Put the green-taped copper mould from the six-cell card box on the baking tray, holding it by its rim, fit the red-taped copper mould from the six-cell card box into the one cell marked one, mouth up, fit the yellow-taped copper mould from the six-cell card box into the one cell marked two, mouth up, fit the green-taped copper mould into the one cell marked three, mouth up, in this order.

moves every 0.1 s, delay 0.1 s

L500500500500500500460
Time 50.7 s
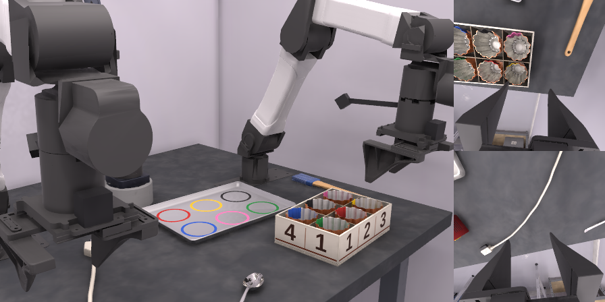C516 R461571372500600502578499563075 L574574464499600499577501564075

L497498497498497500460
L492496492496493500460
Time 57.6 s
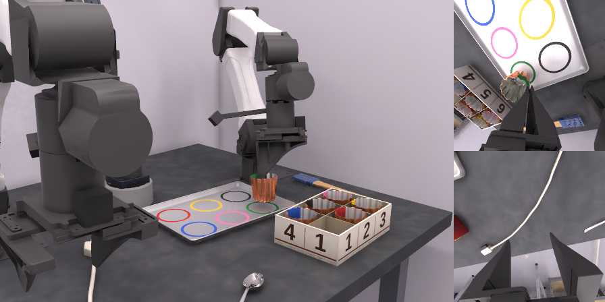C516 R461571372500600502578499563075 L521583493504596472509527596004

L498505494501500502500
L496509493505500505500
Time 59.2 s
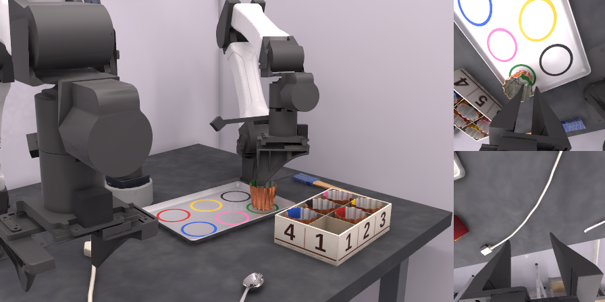C516 R461571372500600502578499563075 L520584491501597477508523597022

L510467488497503499490
L523474472497502498500
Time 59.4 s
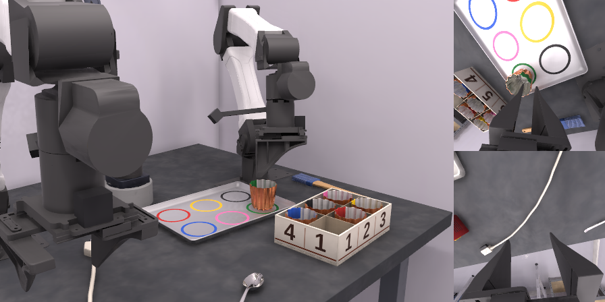C516 R461571372500600502578499563075 L520579492502596472510528595022

L535485461498501498500
L543493454500501498500
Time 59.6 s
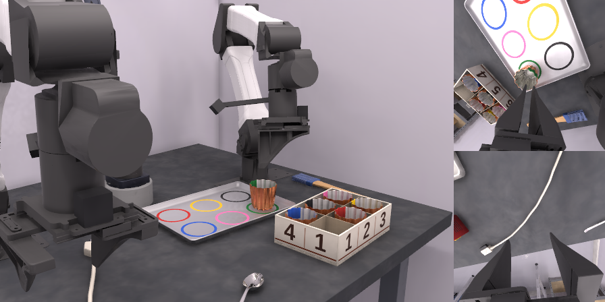C516 R461571372500600502578499563075 L523575488503596471510529595012

L550498448500501497500
L554497443499501497500
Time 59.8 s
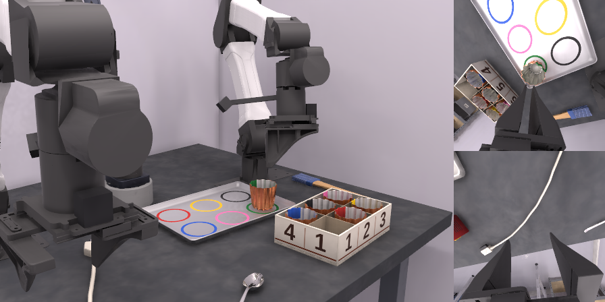C516 R461571372500600502578499563075 L527576486503596473509526596012

L556497441498501496500
L558497442498501496500
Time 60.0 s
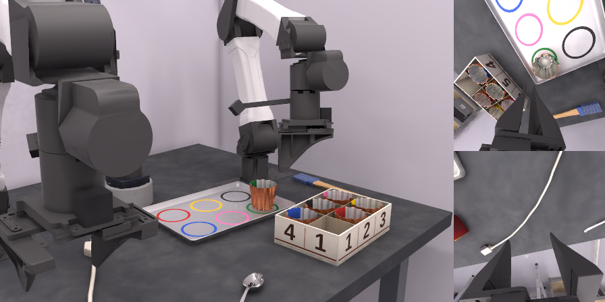C516 R461571372500600502578499563075 L535576478503597476508524597012

L559499442499501495500
L558504445500501495500
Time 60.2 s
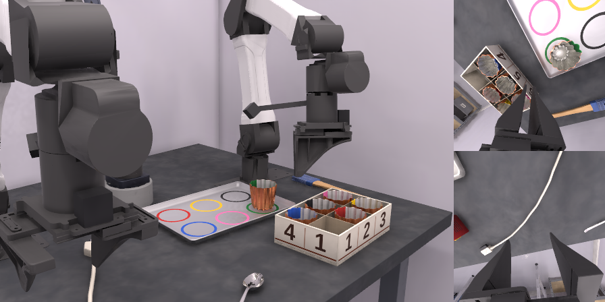C516 R461571372500600502578499563075 L540576472504597476508524597012

L554509449
L545513459501500496500
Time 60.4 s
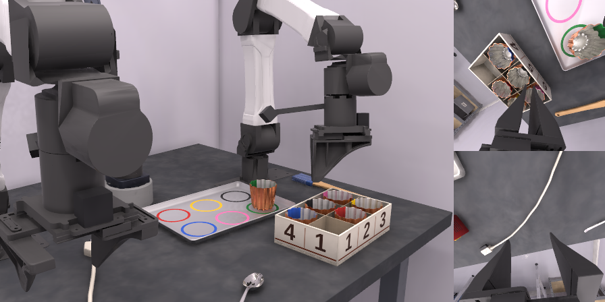C516 R461571372500600502578499563075 L549576463505597476508523597012

L534517471
L520519486503500499500
